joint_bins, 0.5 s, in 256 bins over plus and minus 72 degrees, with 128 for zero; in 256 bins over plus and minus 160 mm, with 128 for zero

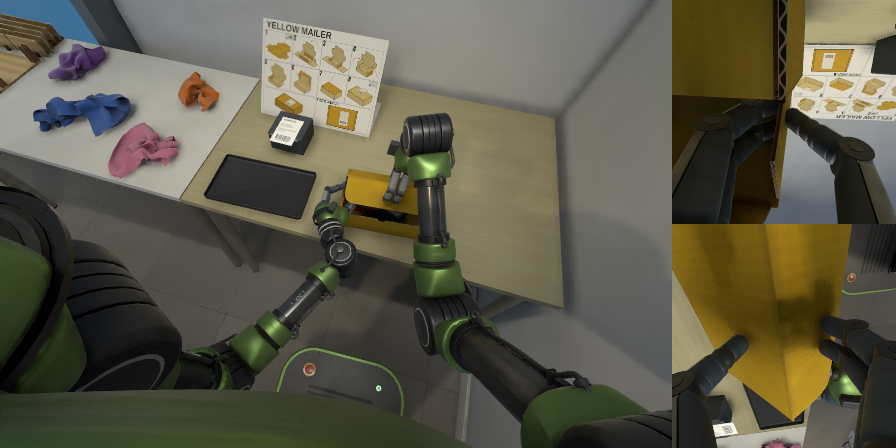R joints -21 23 102 -5 -91 -158, 580 -15 173, -10 14 -98, -99 -2 10, 62, tips 0 -41 145, 12 39 147, -12 39 147. L joints -28 -9 98 -84 -61 -13, 595 108 107, 97 -13 -19, 15 99 8, 0, tips 0 8 144, 12 -8 147, -12 -7 146. Torso joints 558. Base. Camera 97 16 806, 47 12 -87, 24 -97 0

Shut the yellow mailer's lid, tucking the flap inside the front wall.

129 130 125 130 126 128 126 128 128 128 128 128 128 128 128 128 125 112 141 127 125 130 49 128 143 130 128 112 130 128 115 129 128 128 128 128
